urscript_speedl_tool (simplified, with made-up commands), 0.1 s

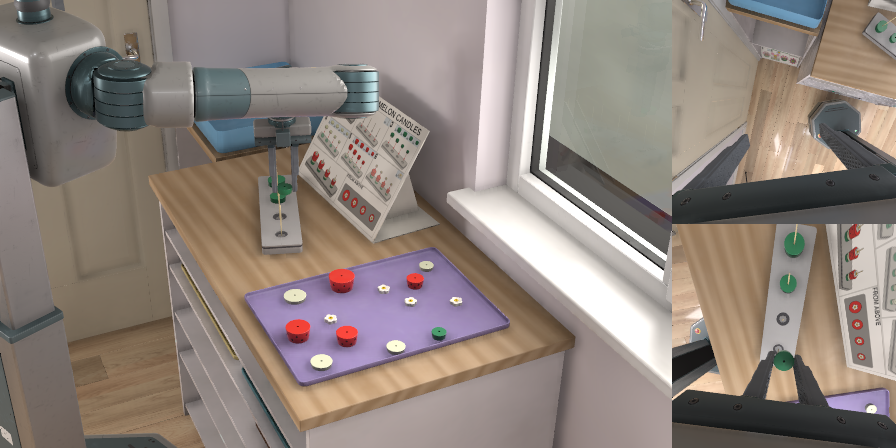R -135 1091 2063, 0 100 0, 99 0 10, 35. L -746 804 2424, 0 100 0, 73 0 -69, 128. Base. Camera 1238, -1 50 86, 100 1 0

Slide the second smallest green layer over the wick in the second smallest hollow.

right: speedl(in_tool([0.099, -0.028, 0.008, 0.00, 0.00, 0.00]), a=5)
right: rq_move(197)
left: speedl(in_tool([0.000, 0.000, 0.000, 0.00, 0.00, 0.00]), a=5)
left: rq_move(0)
set_base([0.000, 0.000, 0.00])
